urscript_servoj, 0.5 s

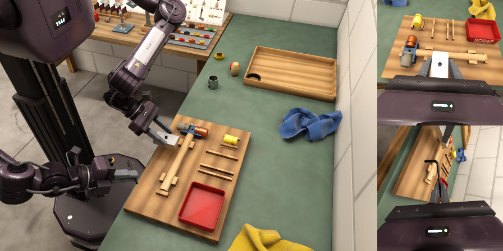R joints -30 20 23 111 -63 -5 103, 395 -227 142, 60 63 -49, 35 35 87, 4. L joints 59 7 -111 97 -69 -83 -1, 406 -22 100, 76 1 -65, 0 -100 -1, 43. Torso joints 814. Base. Camera 715 -612 825, -25 65 -71, 94 35 -1
servoj([-0.5225, 0.3410, 0.4074, 1.9423, -1.0927, -0.0800, 1.7953]) # right
rq_move(246) # right
servoj([1.0313, 0.1294, -1.9357, 1.7007, -1.1998, -1.4537, -0.0118]) # left
rq_move(154) # left
set_torso([0.814])
set_base([0.000, 0.000, 0.0000])

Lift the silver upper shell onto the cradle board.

servoj([-0.5229, 0.3401, 0.4068, 1.9431, -1.0922, -0.0806, 1.7947]) # right
rq_move(254) # right
servoj([1.0912, 0.0181, -2.1390, 1.5926, -1.0099, -1.3622, 0.0062]) # left
rq_move(177) # left
